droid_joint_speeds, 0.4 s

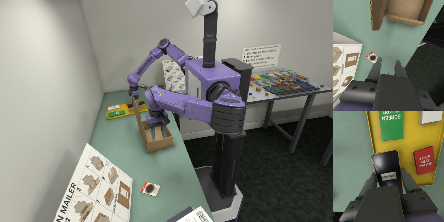R joints 147 61 2 104 -56 -56 20, 461 -446 870, 9 2 -100, 19 -98 0, 68. L joints 130 60 58 133 -46 -96 11, 377 195 1011, 3 0 -100, -99 -11 -3, 40. Torso joints 753. Base. Camera 450 881 1555, -15 -85 -51, -97 22 -7

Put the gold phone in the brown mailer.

[0.39, 0.00, -0.11, 0.60, -0.16, -0.12, -0.30, 0.31, 0.00, 0.00, 0.00, 0.00, 0.00, 0.00, 0.00, 0.58, 0.000, 0.000, 0.000, 0.000]
